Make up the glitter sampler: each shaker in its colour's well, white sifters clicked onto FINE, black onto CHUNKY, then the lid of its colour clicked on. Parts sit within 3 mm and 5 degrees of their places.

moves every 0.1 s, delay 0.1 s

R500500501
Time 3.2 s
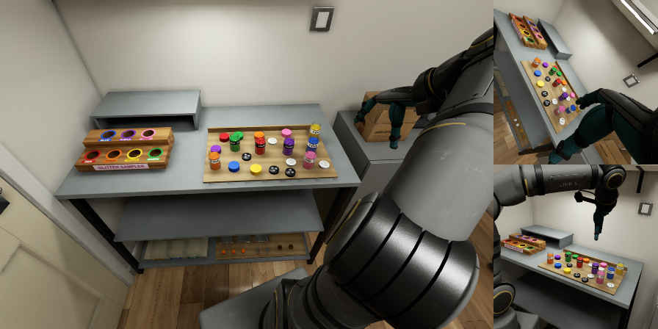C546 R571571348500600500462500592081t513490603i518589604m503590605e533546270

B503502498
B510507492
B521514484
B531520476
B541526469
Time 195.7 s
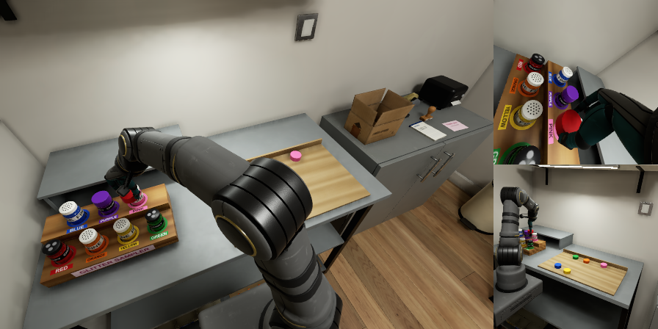C545 R418621339500600500405500532025t513513604i513563605m506538553e502556285

R427510449500492500500
R429514451500493501500
R434518455500493501500
R442520460500494501500
R455522468500495501500
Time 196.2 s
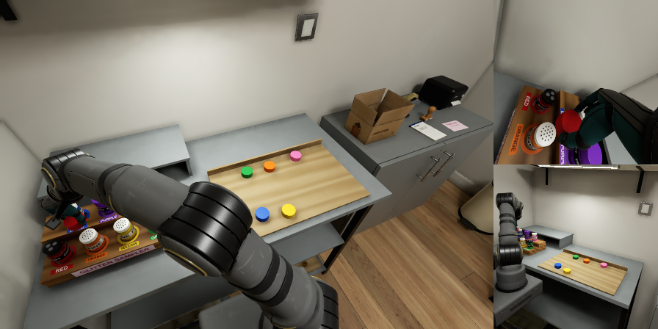C545 R391625321501600500403501522025t513513604i513563605m506538553e485566284

R468522477500496501500
R481517487
hold
hold
hold
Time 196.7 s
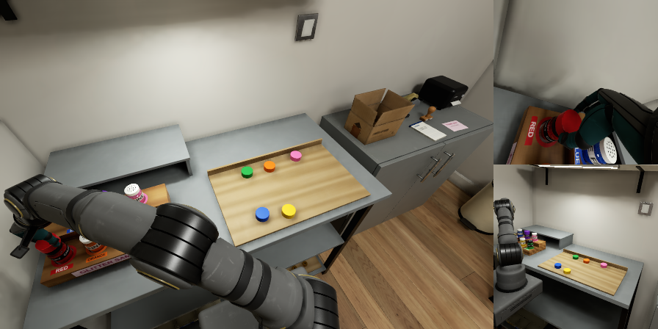C545 R381631313500600500402500518025t513513604i513563605m506538553e479572283

hold
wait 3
R501498501t502515498
hold
hold
hold
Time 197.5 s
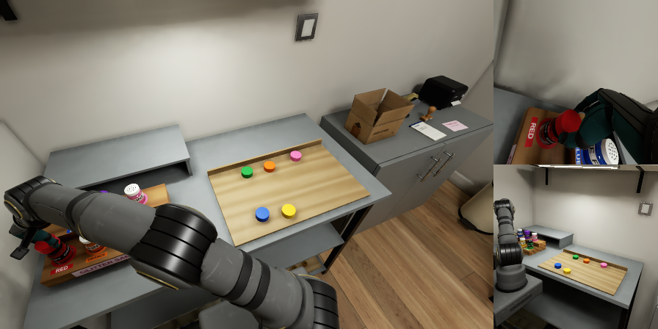C545 R380631313500600500402500518025t514513604i513563605m506538553e479572283

hold
R501500501
R502502501
R502504501
R501506501
R501507501
R501508501
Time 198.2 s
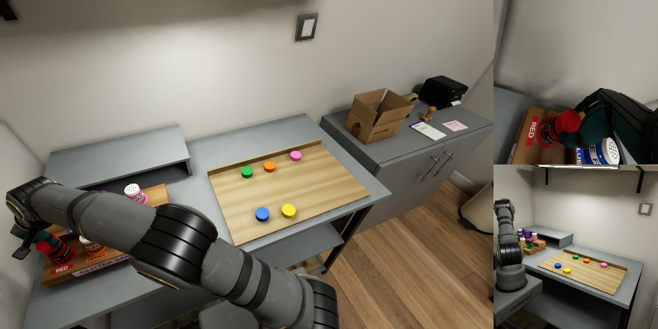C545 R381633313500600500402500518025t514513605i513563605m506538553e479572284

R501508501
R501508501
R501508501
R501507501
hold
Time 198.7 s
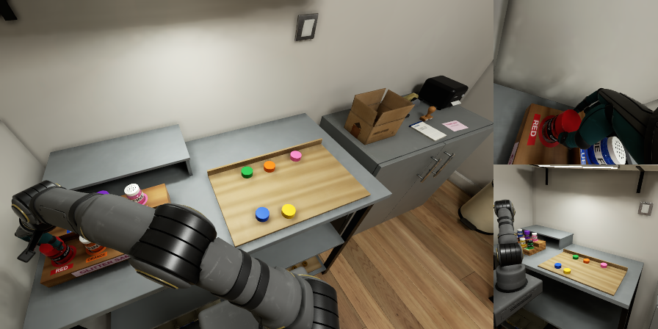C545 R381636313500600500402500518025t514513605i513563605m506538553e479572284

hold
hold
Rt501512498i500488498
Rt500505499i500495499
Rt500499500i500501500
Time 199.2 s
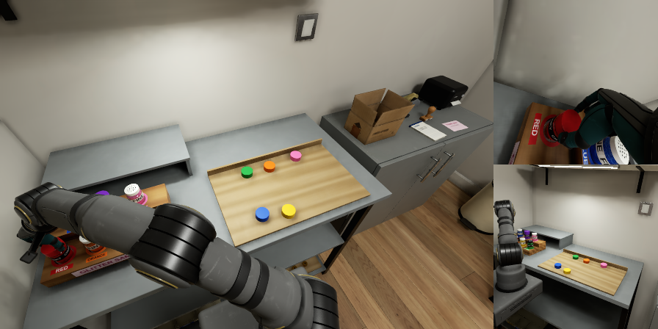C545 R381637313500600500402500518026t514513604i512563605m506538553e478572284

Rt500499500i501501500
Rt500498500i501502500
Rt500498500i500502500
Rt500496500i500505500
Rm500499504
Rt499499500m500500505
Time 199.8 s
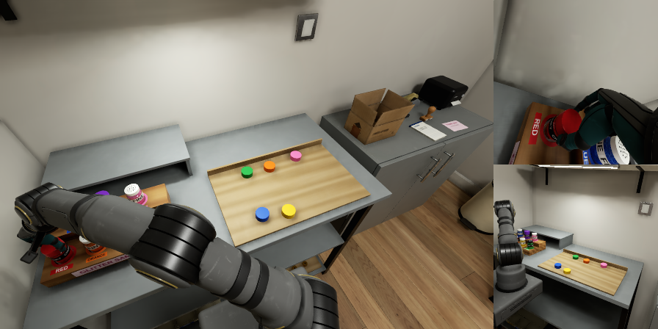C545 R381637314500600500402500518032t514509604i513568605m506538553e478572284

Rm500500505
R500498500t499499500i500502500m500500505
R500492500m500500504
R501483500m500499504
R503480500
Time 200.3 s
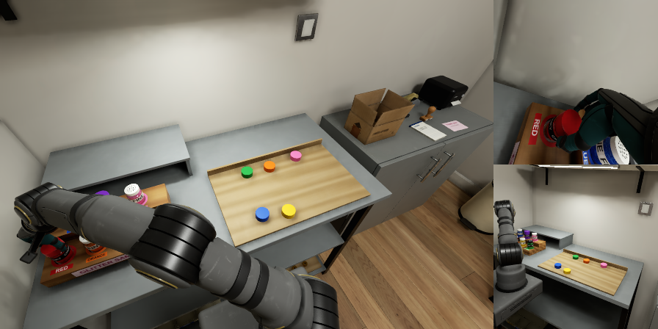C545 R381636313500600500402500518035t513507604i513571605m506537561e479572284

R507483500
R516490498
R525497496
R526502496
R520505497
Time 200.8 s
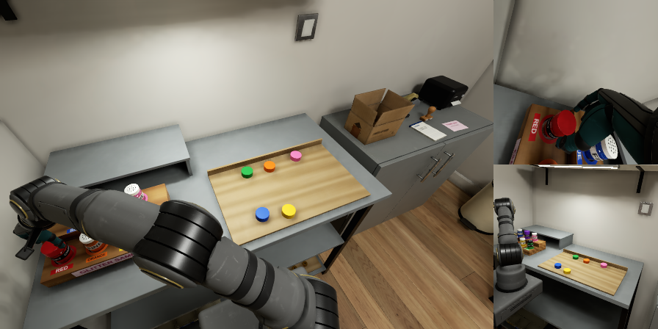C545 R385631313500600500402500518035t513507604i513572605m506536562e484567283

R512511498
R506516500
R503518500
R502521501
R501521501i500498500
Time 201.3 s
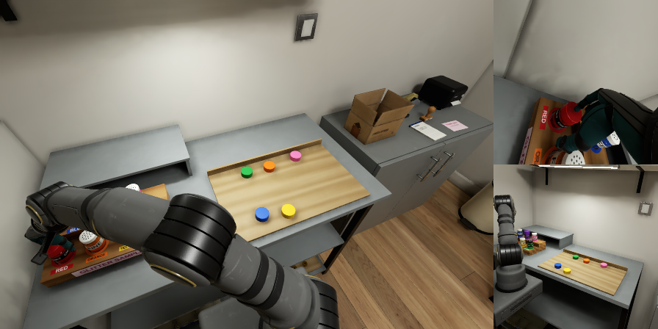C545 R388634312498600501402498518035t513507604i513573605m506536562e485565283

hold
R501520501i500498501
hold
Ri500498502
hold
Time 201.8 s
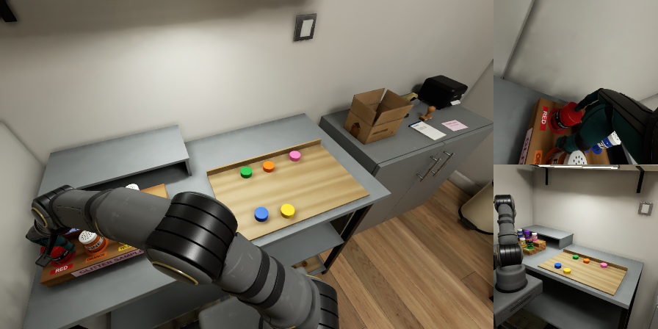C545 R387632311494600501402494517035t513507604i512572604m506536562e485563283

R502519502
R502509502i501498501
R502497502t500499500i501499501
R509488508
R520481516e512490498
R537476528500501497500
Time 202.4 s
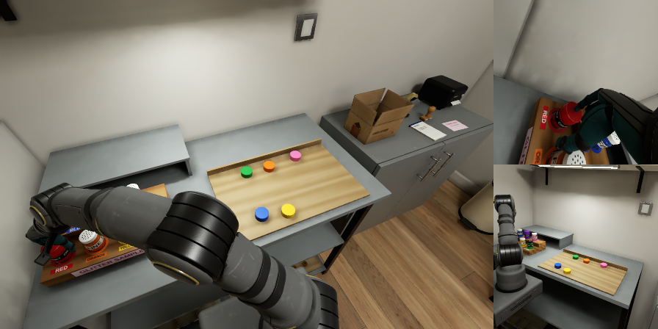C545 R389633313498600500402498518036t513506604i513572606m506536563e487564283

R553476538500502499500i499500500
R564481546500502499500i500501499
R570486551
R572490553500502499500
R573493553500502499500i500501500
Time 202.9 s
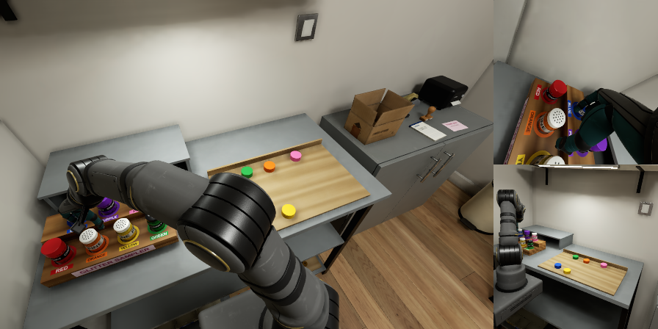C545 R409626327500600500402499520036t513506604i513572605m506536563e501556285

R573496553500503500500
R574500554
R574504554499503500500
R574508554
R573512553500503499500
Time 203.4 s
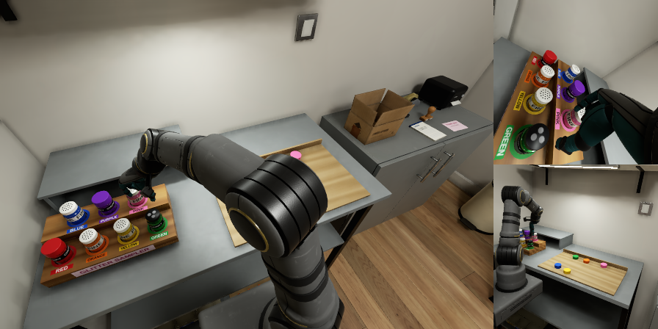C545 R436623346499600500402499522036t513506604i513573605m506536563e512551288

R572515553
R572518552500502499500
R572520552500502500500e500508524
R572521552500503500500
R571523552
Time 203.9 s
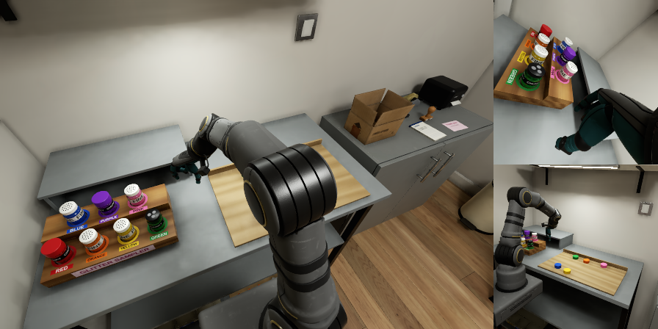C545 R462629366500600500403500525036t513506604i513573605m506536563e513553295

R571523552500503500500
R571524552
R568524549500502500500
R564524546500502500500
R552526537
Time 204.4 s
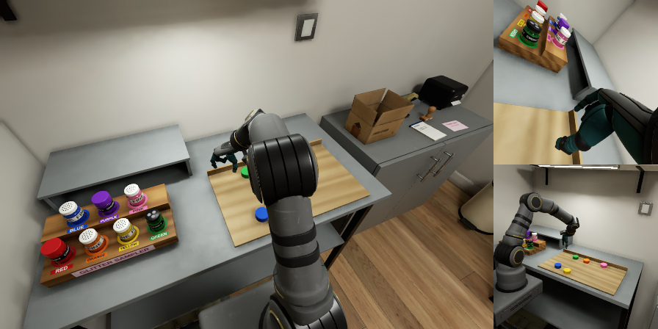C545 R488639385500600500404500529036t513506604i513573605m506536563e515563310

R539527528501502500500
R525523517
hold
hold
hold
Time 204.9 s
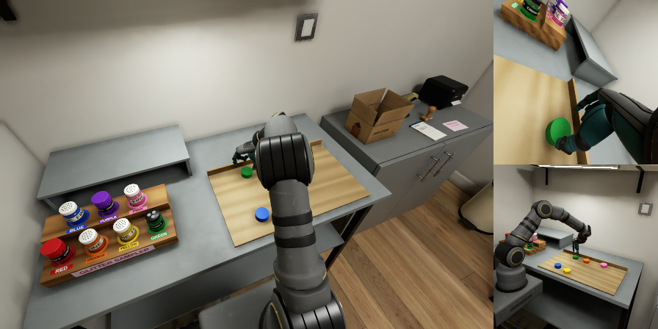C545 R501648393500600500405500530036t513506604i513573605m506536563e517568318

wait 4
R499500500
hold
hold
R501509499
R502517498
